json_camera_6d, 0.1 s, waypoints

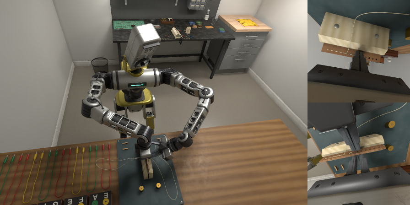R -53 285 896, -6 69 72, 19 72 -67, 11. L -16 285 907, -84 47 27, 18 72 -67, 1. Base. Camera 1808, 7 -69 -72
{"right": {"position": [-0.053, 0.285, 0.896], "rotation": [0.980, -0.091, 0.175, 0.187, 0.716, -0.672], "gripper": 0.011}, "left": {"position": [-0.016, 0.285, 0.907], "rotation": [0.506, 0.516, 0.691, 0.182, 0.719, -0.671], "gripper": 0.001}, "base": [0.000, 0.000, 0.000]}

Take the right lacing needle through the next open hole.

{"right": {"position": [-0.053, 0.286, 0.896], "rotation": [0.981, -0.096, 0.169, 0.186, 0.719, -0.669], "gripper": 0.011}, "left": {"position": [-0.016, 0.285, 0.907], "rotation": [0.511, 0.522, 0.683, 0.179, 0.712, -0.679], "gripper": 0.000}, "base": [0.000, 0.000, 0.000]}
